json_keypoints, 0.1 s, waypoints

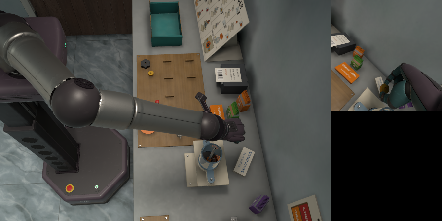R 681 -195 240, 0 6 -100, 98 22 1, 9, tips 15 29 124, 15 62 125, 7 45 63, -10 42 56, -22 42 51. Base. Camera 437 -541 1163, 4 43 -90, 100 -6 1
{"arm": {"points": [680.5, -201.5, 360.2, 666.6, -198.0, 240.2, 694.8, -191.7, 240.6], "thumb": [15.3, 29.2, 123.9], "index": [15.4, 61.7, 124.9], "middle": [6.7, 44.7, 63.2], "ring": [-10.4, 42.0, 56.0], "little": [-22.1, 41.6, 50.6]}, "base": [0.0, 0.0, 0.000]}

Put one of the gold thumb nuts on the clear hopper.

{"arm": {"points": [690.7, -281.3, 368.3, 681.3, -276.5, 248.4, 701.0, -273.0, 248.6], "thumb": [17.1, 48.2, 117.8], "index": [18.5, 44.8, 118.3], "middle": [6.6, 44.7, 63.1], "ring": [-10.2, 41.9, 56.2], "little": [-21.7, 41.6, 50.5]}, "base": [-0.2, -0.2, 0.000]}
